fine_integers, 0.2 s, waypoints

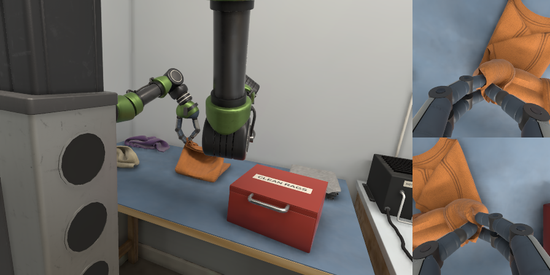R 545 -82 132, -1 0 -100, -27 -96 0, 0, tips 0 -13 144, 12 0 145, -12 1 145. L 547 74 132, -1 1 -100, 25 -97 -1, 0, tips 0 13 144, 12 -1 145, -12 -1 146. Base. Camera -326 -361 397, 90 36 -25, 39 -92 7
54485,-8242,13204,-31106,4303,107,0,0,-1303,14359,1151,41,14533,-1152,82,14534,54671,7413,13178,-31101,-3967,138,0,0,1265,14392,1152,-113,14540,-1151,-74,14624,0,0,0

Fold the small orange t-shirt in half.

58948,-8537,10204,-31064,4309,-45,0,0,804,13284,1151,-1579,13636,-1152,-1575,13618,59133,7118,10178,-31110,-4055,52,36,0,-940,13233,1151,1543,13661,-1151,1742,13592,41,20,1
